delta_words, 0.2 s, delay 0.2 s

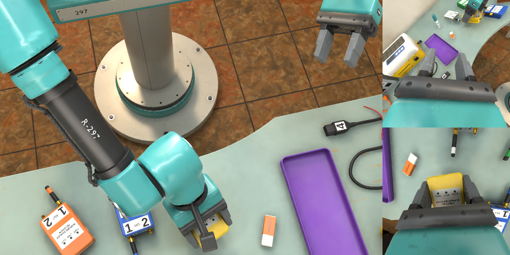R 30 815 122, 34 85 -40, -83 7 -55, 65. L 258 656 398, -32 34 -89, -74 49 46, 44. Camera 883, 0 93 37, 100 0 0

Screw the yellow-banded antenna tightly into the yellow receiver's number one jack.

R left 15 up 12 near 7 tipaway 3 cw 14 tipright 8 close 10 L left 33 down 2 near 29 tipnear 6 cw 9 tipright 11
